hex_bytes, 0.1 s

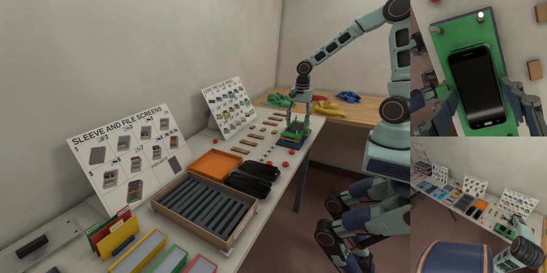R 456 450 1041, 0 100 0, -81 0 59, 70. Base. Camera 1360, -2 44 90, 100 5 0

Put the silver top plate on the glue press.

8018007668008008007E0800800800
